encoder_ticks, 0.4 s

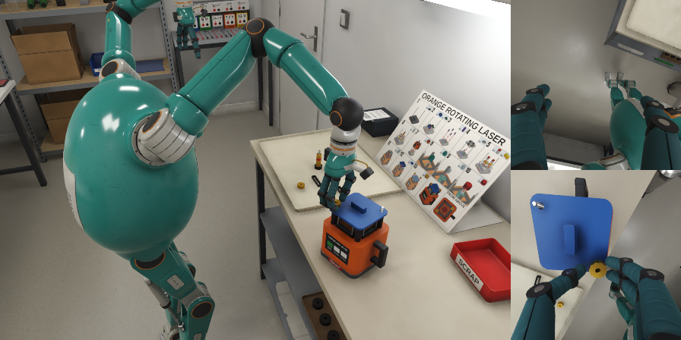R joints 134 19 128 109 60 65 -97, 348 -474 186, 0 0 -100, -98 -22 0, 28, tips 0 -23 145, 12 22 146, -12 22 147. L joints 129 94 -79 114 -51 111 -36, 300 300 391, 0 0 -100, 0 -100 0, 126, tips 0 75 145, 12 -74 147, -12 -74 147. Torso joints 483. Base. Camera -184 -1015 772, 41 73 -55, 86 -51 -3
3572,2262,3499,3289,2731,2785,949,28,0,-23,145,12,22,146,-12,22,147,3518,3118,1151,3341,1469,3309,1638,126,0,75,145,12,-74,147,-12,-74,147,483,0,0,2048

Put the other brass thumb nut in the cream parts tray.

3501,2214,3427,3291,2807,2869,1491,27,0,-23,145,12,21,146,-12,22,147,3517,3118,1151,3341,1469,3308,1637,126,0,75,145,12,-74,147,-12,-74,147,483,0,0,2048
